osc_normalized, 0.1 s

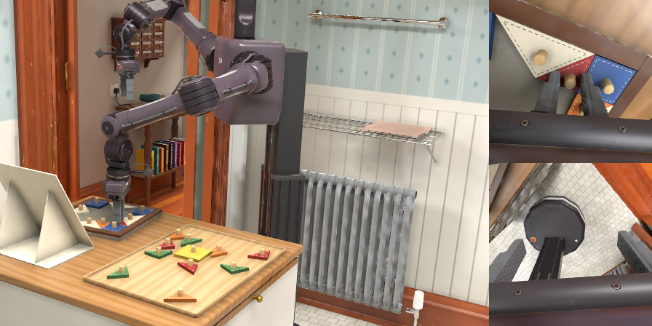R 423 -161 338, -4 3 -100, 10 -99 -4, 110. L 484 249 35, 0 0 -100, 32 95 0, 24. Base. Camera 631 2052 682, -27 -93 -25, -96 27 5

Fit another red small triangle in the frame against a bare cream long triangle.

[0.000, 0.000, 0.000, 0.000, 0.000, 0.000, -1.00, 0.000, 0.000, 0.021, 0.000, 0.000, 0.000, 0.56, 0.000, 0.000, 0.000]
